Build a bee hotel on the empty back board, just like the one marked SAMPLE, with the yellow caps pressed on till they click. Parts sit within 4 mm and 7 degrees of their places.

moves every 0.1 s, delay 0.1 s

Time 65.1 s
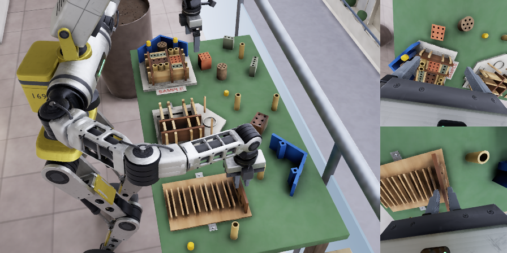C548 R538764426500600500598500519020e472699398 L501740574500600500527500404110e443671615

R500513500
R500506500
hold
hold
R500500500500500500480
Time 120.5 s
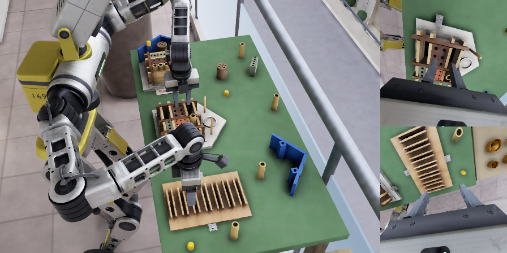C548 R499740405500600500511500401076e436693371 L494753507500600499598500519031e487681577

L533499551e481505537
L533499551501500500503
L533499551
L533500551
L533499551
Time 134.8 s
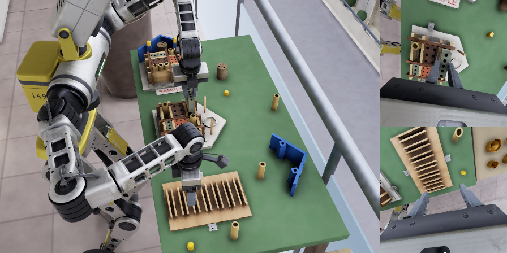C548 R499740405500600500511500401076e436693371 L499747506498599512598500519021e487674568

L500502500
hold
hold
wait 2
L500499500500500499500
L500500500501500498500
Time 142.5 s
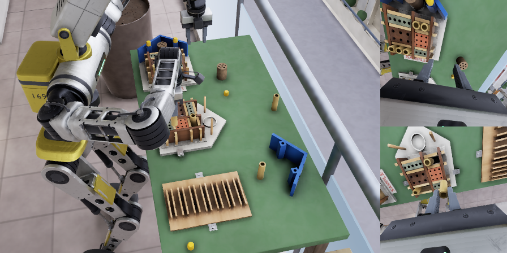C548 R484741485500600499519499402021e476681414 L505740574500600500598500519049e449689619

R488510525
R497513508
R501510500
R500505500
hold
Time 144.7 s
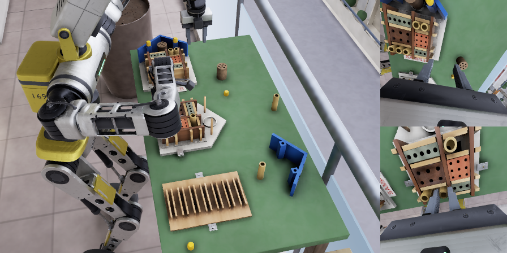C548 R479761497500600500519500402021e483689427 L505740574500600500598500519049e449689619

hold
hold
hold
R501495500
R501485500
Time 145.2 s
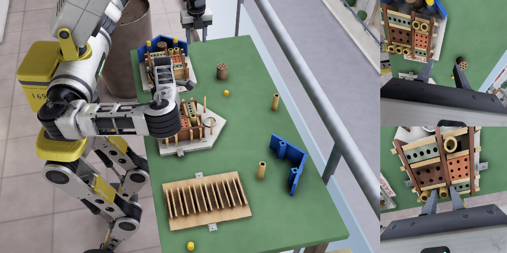C548 R479761497500600500519500402031e483689427 L505740574500600500598500519049e449689619

R510479493500497500500
R526479482501492500500
R540485472502489499500
R547494467502487498500
R549499466501485498503
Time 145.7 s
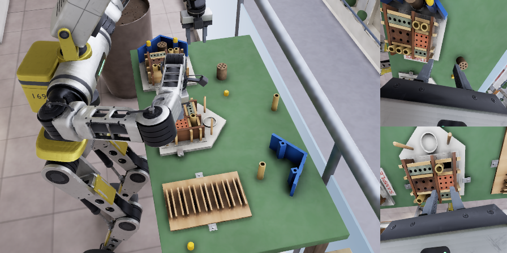C548 R492751488501600502532502405031e480687418 L505740574501600500598500519049e449689619

R551500465501484498500e493507480
R551500464501485498500e494506484
R550501464501485498500e496507489
R550501465501485497500
R551501466501485497500
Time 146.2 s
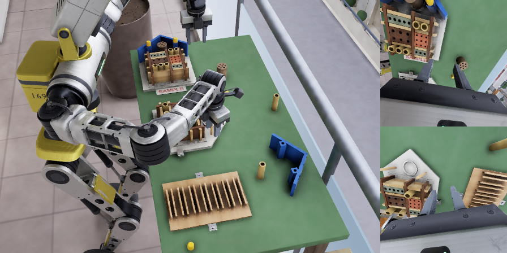C548 R520752468503600505558503418034e476691407 L505740574501600500598499519049e449689619

R551500465501485497500
R551500465501485497500
R548500468501485497503
R543501472500487497500
R535503477500489497500
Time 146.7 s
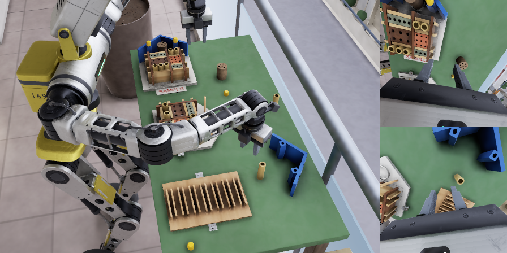C548 R548752449505599509578502437037e479696411 L505740574501600500598499519049e449689619

R521509487500493498500
R510512495
R504508499500499499500
hold
hold
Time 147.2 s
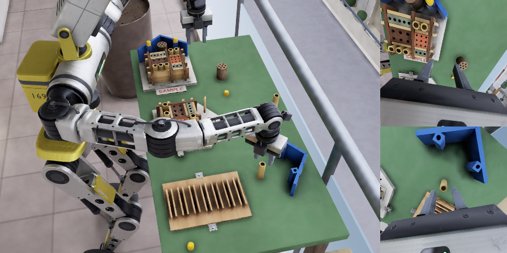C548 R556756444506599510583500444037e482700420 L505740574501600500598500519049e449689619

hold
hold
R500510501
R499521502
R499523501
R500517500
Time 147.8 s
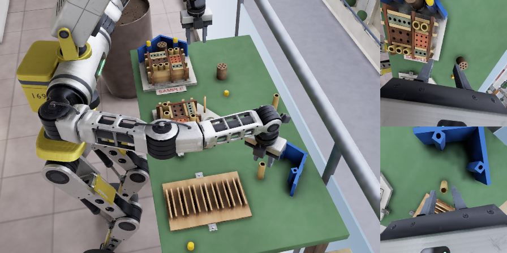C548 R556760444507599510583500444037e482702420 L505740574500600500598500519049e449689619

R500509500
hold
hold
R500500500500500500464
hold
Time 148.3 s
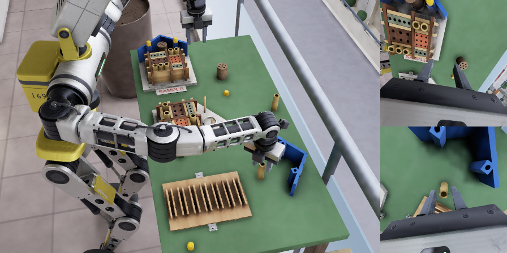C548 R556765444507599510583500444037e482705420 L505740574500600500598500519049e449689619

hold
hold
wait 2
R499491501
R496481504500498500500
R482476515500492500500
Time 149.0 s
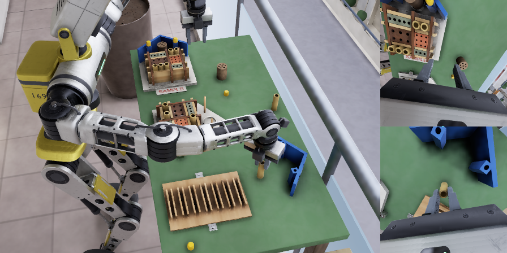C548 R555762445507599510583500445021e482704419 L505740574500600500598500519049e449689619

R468477526499487500500
R460479532499483500500
R457480535500482501500
R457481536500482501500e494486491
R457481536500481501500e496486496
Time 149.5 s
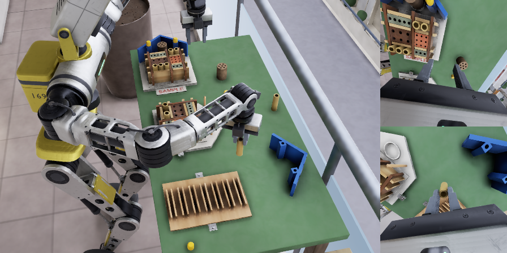C548 R536750460504599510595499470021e478696409 L505740574500600500598500519049e449689619

R457481536500481501500e498486501
R457481536501482501500e500489504
R457482536501482501500 L500500500
R458485535500482501500
R464497530500485501500
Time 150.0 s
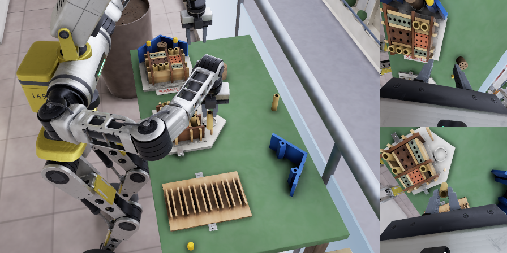C548 R512740480500599512600499505021e477689409 L505740574500600500598500519049e449689619

R473509523501488501500
R485515512
R495514504500498500500
R500509500
R501504500
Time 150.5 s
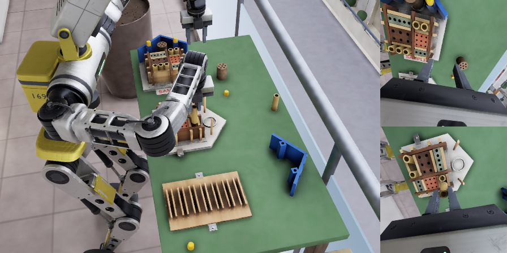C548 R502745488498599511598500520021e479691413 L505740574500600500598500519049e449689619

R501502500
R500501500
hold
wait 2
R499503500
R498508500
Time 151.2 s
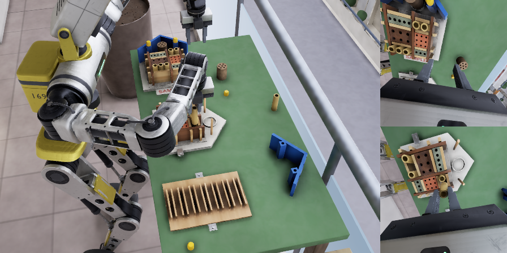C548 R503745488498599511598500520021e479691413 L505740574500600500598500519049e449689619

R499513500
R500517500
R500522500
R500526501
R500523500
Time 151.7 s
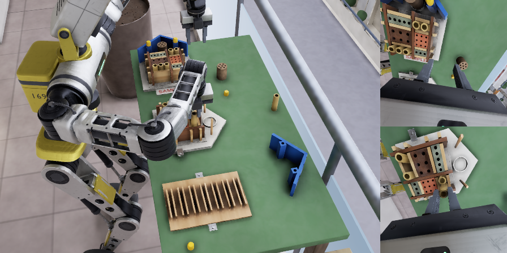C548 R502753488498599511598500519021e480695413 L505740574500600500598500519049e449689619

R500515500
R500508500
hold
hold
R500501500501500500510
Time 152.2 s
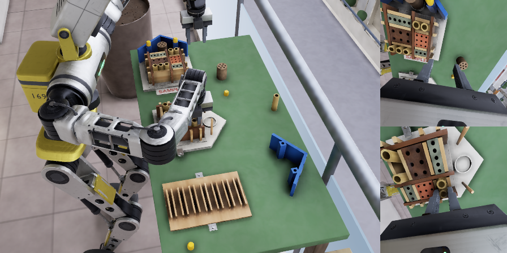C548 R502761488498599511598500519021e480699413 L505740574501600500598499519049e449689619

hold
R500500500500500500500
hold
R500495500
R500488500
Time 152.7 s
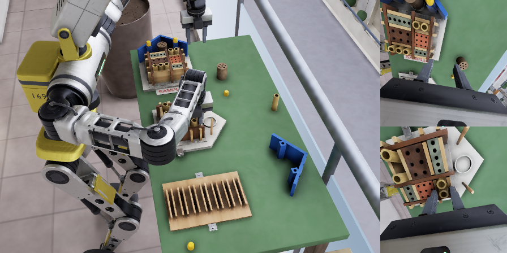C548 R502761488498599512598500520031e480699413 L505740574500600500598500519049e449689619

R500480500498500499500
R500472498493500499500e501477510
R500472498492500499500
R501479499493500499500
R501488499495500499500
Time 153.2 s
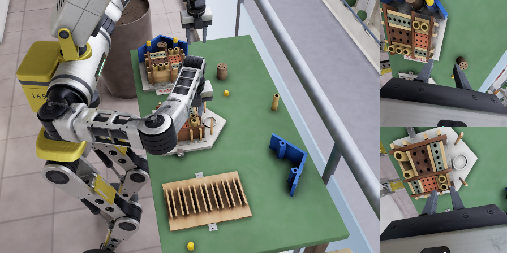C548 R502749487499600504598500520031e480691416 L505740574500600500598500519049e449689619

R500495499
hold
R500500500
hold
B501500504
B505500516
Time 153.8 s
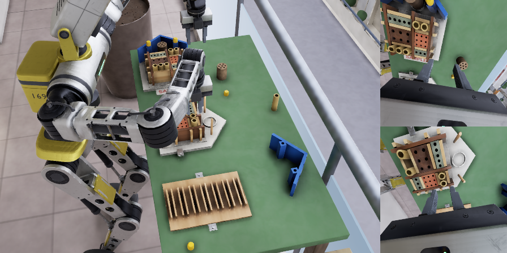C548 R502746487500600500598500519031e480688418 L505740574500600500598500519049e449689619

B510500533
L500501501 B514501548
R500500502 B517501558
R500500502 L499500501 B519501563
B519501564
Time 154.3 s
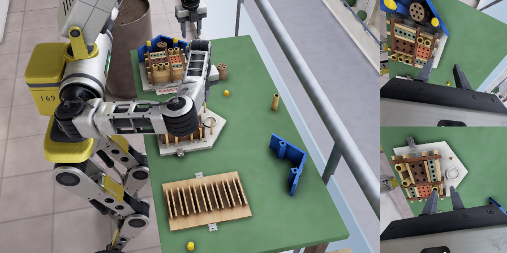C548 R509746501500600500594500533031e497688430 L499740587501600500595500532049e437689624

B518501559
B515501548
B510500534
R500500499 B505500517
L500499499
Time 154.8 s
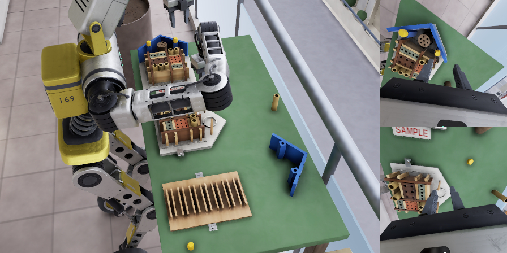C548 R515746522500600500586500551031e517688450 L488740605501600500586500551049e419689628

R500500498 L501500499
R500500499
hold
hold
R511500500500494499500
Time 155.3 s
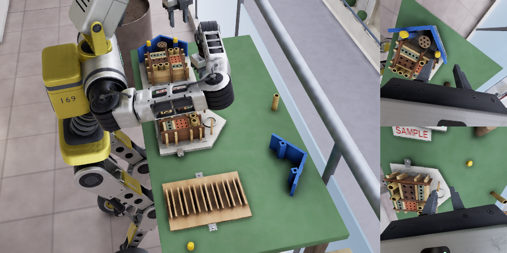C548 R515746523500600500585500552031e518689450 L488740605501600500586500551049e419689628

R524501499500487498500
R541504499500478496500
R556506499500469495503
R563507499499465494500
R564507499498464493500
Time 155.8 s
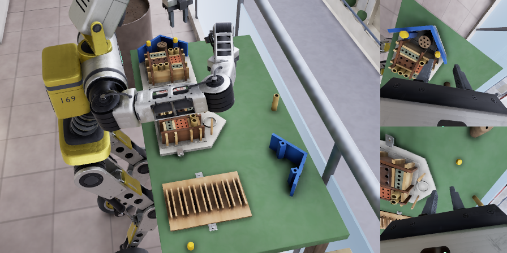C548 R532748522505600501564496577033e518691451 L488740605501600500586499551049e419689628

R564507499497464493500
R564507499497465493500
R561507499497467493500
R555506500496470493503
R537509500497479495500
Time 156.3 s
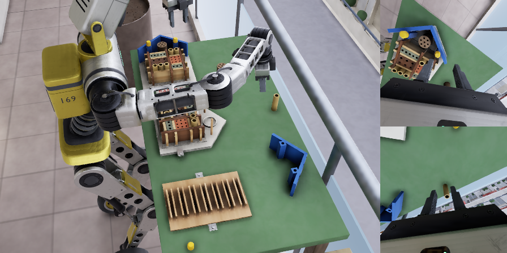C548 R567752522515599503502496600034e518697460 L488740605500600500586499551049e419689628

R519512500498489497500
R508508500499495498500
hold
hold
hold
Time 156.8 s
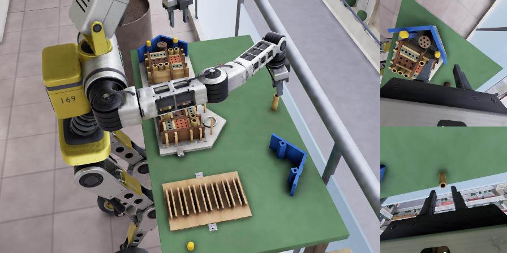C548 R578756522519598503480500598037e516701469 L488740605500600500586500551049e419689628

R501500500
hold
hold
R500511500
R501521500
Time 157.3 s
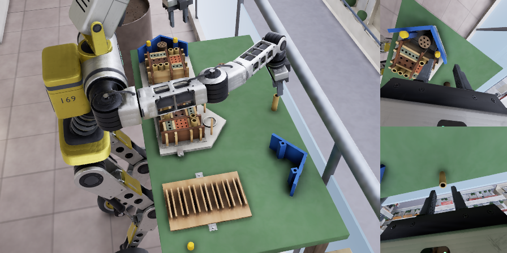C548 R578756522520598504480500598037e516700469 L488740605500600500586500551049e419689628

R501522500
R500517500
R499509500
R500503500
hold
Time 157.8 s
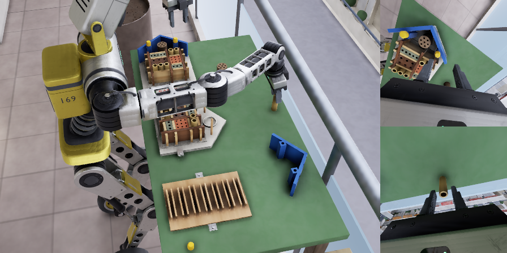C548 R578765522519598503480500598037e516705469 L488740605500600500586500551049e419689628

R500500500501500500463
hold
hold
hold
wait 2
R500490500
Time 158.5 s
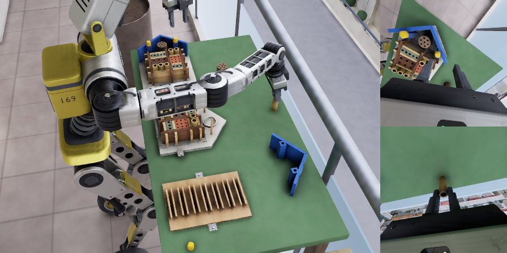C548 R578765522519598504481500598020e516705469 L488740605500600500586500551049e419689628

R498479500500501500500
R484468497500507501500
R469464493500514502500
R455471491500520503500
R445481490501525503500
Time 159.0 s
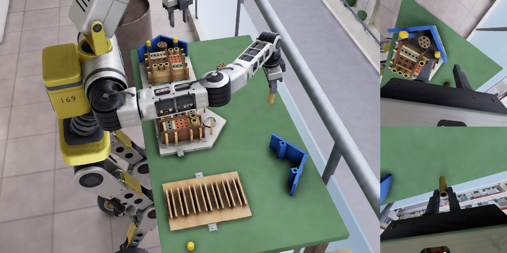C548 R571752521519598502491499600020e518697461 L488740605500600500586500551049e419689628

R441486488501527503500e500482471
R440487488500527503500
R440488488499527503500
R440488489499527503500
R441488489499527502500
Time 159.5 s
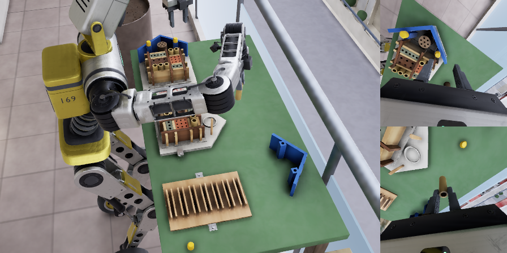C548 R540743514515599495539499592020e518688446 L488740605500600500586500551049e419689628

R441488488499527501500
R440488488499527501500e495483498
R440487489499527501500e494480502
R440488489498527501500e494481505
R441490489497526500500e493481510
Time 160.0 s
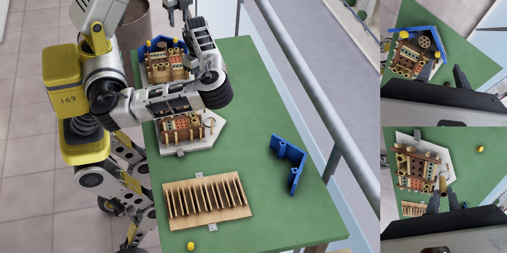C548 R507736508510599488579500561020e515679443 L488740605500600500586500551049e419689628

R445495490497525499500e493482513
R450504491498522500500e494486515
R464516493499516500500
R479526496499510500500
R490525499
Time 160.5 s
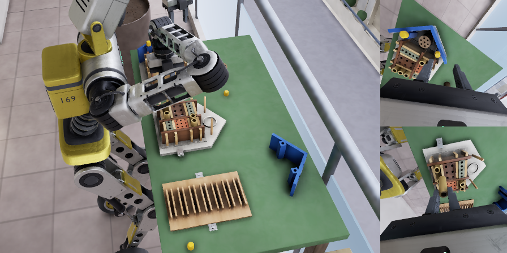C548 R480737502505598481597499523020e512671450 L488740605501600500586499551049e419689628

R497517501
R500509500
R500505500
hold
hold
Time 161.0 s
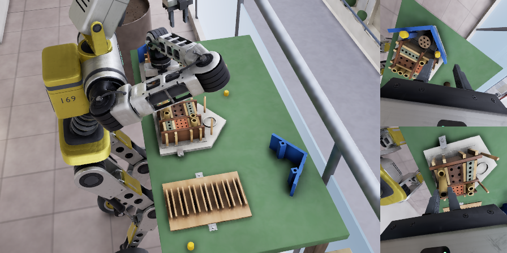C548 R478745502504598481598500520020e513675453 L488740605500600500586500551049e419689628

hold
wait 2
R501504500
R501508499
R501513499
R500517500
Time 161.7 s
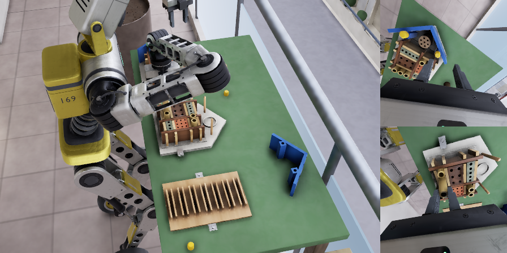C548 R478747502504598480598500520020e514676454 L488740605500600500586500551049e419689628

R500522501
R500525500
R500521500
R500514500
R500507500
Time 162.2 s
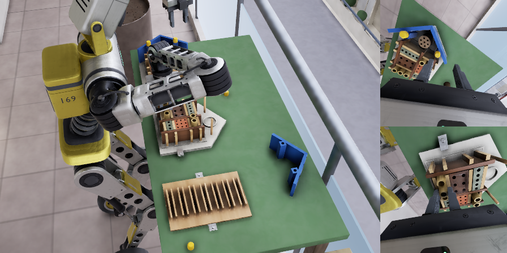C548 R478759502504598480598500520020e516682457 L488740605500600500586500551049e419689628

R500502500
hold
hold
R500500500500500500510
hold
hold
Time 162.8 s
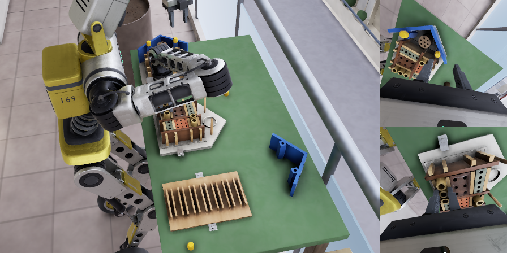C548 R478761502504598481598500520030e516683457 L488740605500600500586500551049e419689628

hold
R500494500
R501484500500501500500
R511479494500502500500
R529480485501505499500
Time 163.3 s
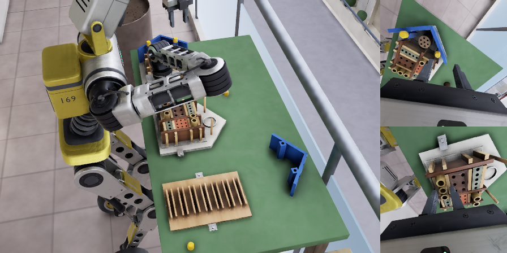C548 R479756502504598481598500519030e515681456 L488740605500600500586500551049e419689628

R545486478503507499500
R552494473503509499500e495503442
R555499472503509499500e491505447
R555501472503509499500
R556501472503509499497
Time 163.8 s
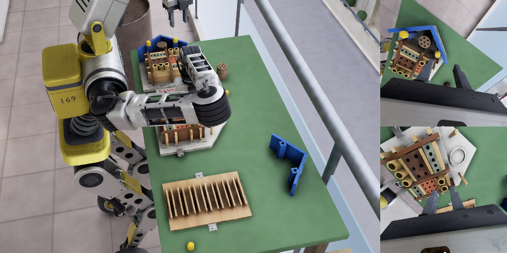C548 R505751488503599486600498504030e513681429 L488740605500600500586500551049e419689628

R556501471502509499500
R556501471502510499500
R556501472503510499500
R556502472503509498500e495505489
R556501472503509499500
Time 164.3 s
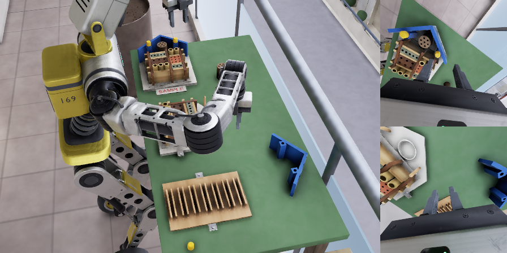C548 R533751474501600490599498487027e508687412 L488740605501600500586499551049e419689628

R557500472503509499497
R556501472502509499500
R556501473502509499500
R557501473503510499500
R552501475503509499500
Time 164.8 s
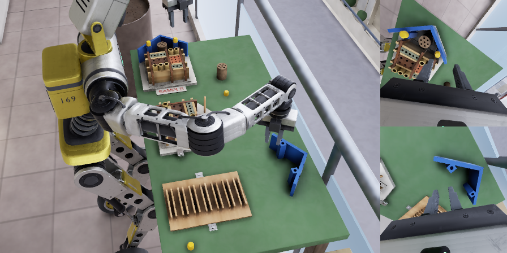C548 R567752457500600496595499468024e510691413 L488740605501600500586499551049e419689628

R542502480502507499500
R536502484501506499500
R527506490501504500500
R516512495500502500500
R507512499
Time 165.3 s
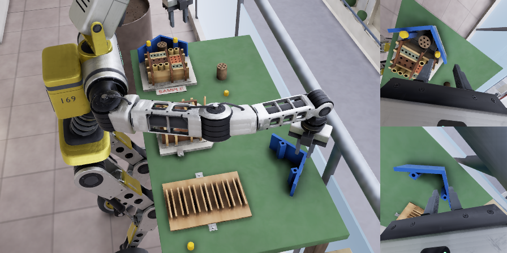C548 R587754447499600500590501457024e517697429 L488740605501600500586499551049e419689628

hold
R501501501500500499500
hold
R500500501
hold
